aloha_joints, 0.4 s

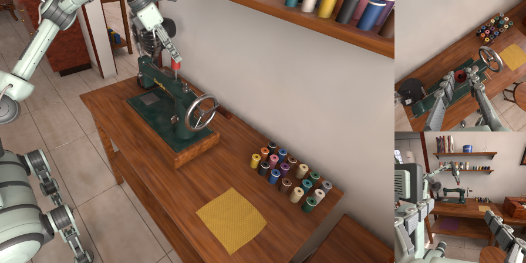R joints 66 39 -9 105 -48 80 -7, 422 -106 428, -12 99 -7, 97 10 -20, 116. L joints 36 131 -18 86 -79 93 44, 299 697 361, 21 46 -87, 91 -41 1, 28. Torso joints 231. Camera 848 309 682, -53 48 -70, 64 77 5
[0.634, 2.288, -0.314, 1.498, -1.377, 1.630, 0.771, 0.25, 1.149, 0.679, -0.156, 1.835, -0.835, 1.390, -0.128, 1.00, 0.231]

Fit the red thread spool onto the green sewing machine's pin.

[0.655, 2.283, -0.338, 1.524, -1.386, 1.619, 0.784, 0.00, 1.149, 0.679, -0.156, 1.835, -0.835, 1.390, -0.128, 1.00, 0.231]
